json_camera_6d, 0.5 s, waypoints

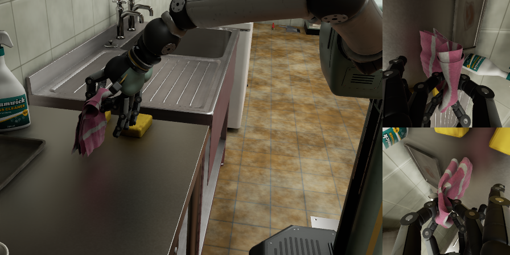R -212 -74 1006, -64 73 -23, 72 68 17, 1, tips 0 -17 146, 23 87 141, 0 2 147, -23 88 141. L -220 -52 946, -68 59 44, -71 -69 -17, 0, tips 0 18 145, 23 -78 145, 0 0 146, -23 -85 143. Camera 529, 4 -89 -45
{"right": {"position": [-0.212, -0.074, 1.006], "rotation": [-0.277, 0.055, 0.959, 0.716, 0.677, 0.168], "gripper": 0.001, "thumb": [0.000, -0.017, 0.146], "index": [0.023, 0.087, 0.141], "middle": [0.000, 0.002, 0.147], "ring": [-0.023, 0.088, 0.141]}, "left": {"position": [-0.220, -0.052, 0.946], "rotation": [-0.203, 0.428, -0.880, -0.705, -0.688, -0.172], "gripper": 0.000, "thumb": [0.000, 0.018, 0.145], "index": [0.023, -0.078, 0.145], "middle": [0.000, 0.000, 0.146], "ring": [-0.023, -0.085, 0.143]}}

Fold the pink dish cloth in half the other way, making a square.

{"right": {"position": [-0.216, -0.075, 1.008], "rotation": [-0.288, 0.050, 0.956, 0.700, 0.693, 0.174], "gripper": 0.000, "thumb": [0.000, -0.009, 0.143], "index": [0.023, 0.093, 0.137], "middle": [0.000, -0.007, 0.142], "ring": [-0.023, 0.087, 0.141]}, "left": {"position": [-0.224, -0.052, 0.947], "rotation": [-0.203, 0.432, -0.879, -0.685, -0.704, -0.188], "gripper": 0.000, "thumb": [0.000, 0.007, 0.141], "index": [0.023, -0.078, 0.145], "middle": [0.000, 0.016, 0.138], "ring": [-0.023, -0.090, 0.140]}}
